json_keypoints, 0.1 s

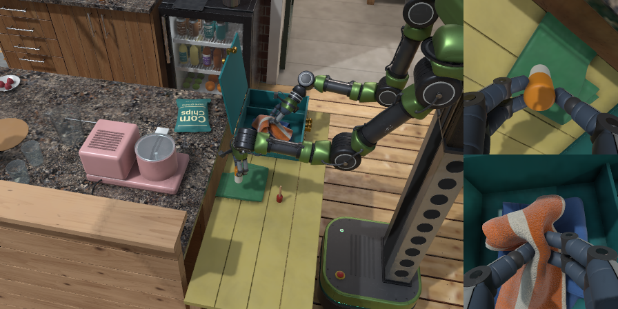R 571 -213 106, 57 0 -82, -1 -100 -1, 6, tips 0 -12 144, 12 11 145, -12 10 145. L 659 147 140, 1 0 -100, 49 -87 0, 24, tips 0 21 145, 12 -21 146, -12 -19 146. Base. Camera 441 1347 1472, 14 -68 -72, -98 -20 -1
{"right": {"points": [502.2, -212.8, 204.3, 570.9, -199.6, 105.9, 570.5, -225.6, 105.6], "thumb": [0.0, -12.5, 143.9], "index": [11.5, 11.0, 145.4], "middle": [-11.5, 10.2, 145.2]}, "left": {"points": [658.4, 146.5, 260.4, 670.2, 127.6, 140.4, 648.3, 166.1, 140.4], "thumb": [0.0, 21.2, 145.3], "index": [11.5, -21.1, 146.4], "middle": [-11.5, -19.4, 146.0]}, "base": [0.0, 0.0, 0.000]}

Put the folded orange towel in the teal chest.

{"right": {"points": [507.8, -213.0, 194.0, 574.6, -202.5, 94.3, 574.3, -222.8, 94.1], "thumb": [0.0, 12.9, 130.1], "index": [11.5, -8.3, 136.2], "middle": [-11.5, -9.7, 135.9]}, "left": {"points": [658.2, 146.8, 260.6, 666.3, 134.2, 140.6, 651.7, 160.0, 140.6], "thumb": [0.0, 11.6, 142.2], "index": [11.5, -10.7, 142.9], "middle": [-11.5, -12.0, 143.7]}, "base": [0.0, -0.1, 0.000]}
